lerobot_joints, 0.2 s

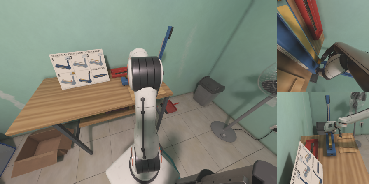R joints 37 17 96 -74 44 12, 504 -533 92, -41 -58 -70, 82 -57 0, 10, tips 31 39 177, 28 92 177, 8 48 117, -13 44 113, -25 46 101. Torso joints 344. Base. Camera 3 98 566, 53 -49 -69, -68 -73 0
{"j1.pos": 36.6, "j2.pos": 16.6, "j3.pos": 95.5, "j4.pos": -73.9, "j5.pos": 44.3, "j6.pos": 12.1, "grip.pos": 7, "thumb_x.pos": 30.7, "thumb_y.pos": 38.7, "thumb_z.pos": 176.8, "index_x.pos": 28.0, "index_y.pos": 92.0, "index_z.pos": 176.8, "middle_x.pos": 8.2, "middle_y.pos": 47.7, "middle_z.pos": 116.9, "ring_x.pos": -12.7, "ring_y.pos": 43.8, "ring_z.pos": 113.0, "little_x.pos": -24.7, "little_y.pos": 46.1, "little_z.pos": 100.7, "t1.pos": 343.8, "forward.pos": 0.0, "left.pos": 0.0, "turn_left.pos": 0.0}

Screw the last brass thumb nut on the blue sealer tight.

{"j1.pos": 37.4, "j2.pos": 16.1, "j3.pos": 96.3, "j4.pos": -73.8, "j5.pos": 43.7, "j6.pos": 12.1, "grip.pos": 4, "thumb_x.pos": 30.8, "thumb_y.pos": 38.9, "thumb_z.pos": 176.9, "index_x.pos": 30.7, "index_y.pos": 83.1, "index_z.pos": 176.4, "middle_x.pos": 8.2, "middle_y.pos": 47.8, "middle_z.pos": 116.6, "ring_x.pos": -13.1, "ring_y.pos": 43.4, "ring_z.pos": 110.1, "little_x.pos": -22.6, "little_y.pos": 46.6, "little_z.pos": 102.1, "t1.pos": 343.8, "forward.pos": -0.2, "left.pos": -0.1, "turn_left.pos": 0.0}
